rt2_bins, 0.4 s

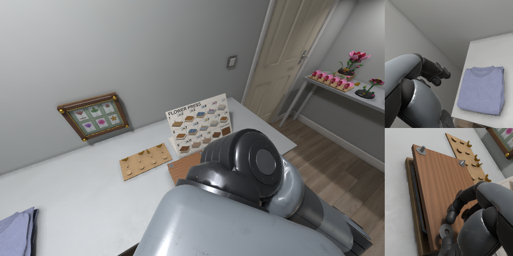R 112 -486 78, -1 0 -100, 99 12 -1, 9, tips 17 29 108, 25 63 109, 6 45 65, -13 42 58. L 497 162 578, 0 0 -100, -100 0 0, 96, tips 17 13 122, 29 -106 123, 6 -107 125, -18 -107 121. Base. Head -70 45. Camera 78 -77 772, 25 -67 -70, -94 -35 0

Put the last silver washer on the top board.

0 130 126 123 128 128 128 255 128 128 128 128 128 128 128 128 128 128 128 128 128 128 128 128 128 128 0 128 128 128 128 128 128 128 128 128 128 128 128 128 128 128 128 128
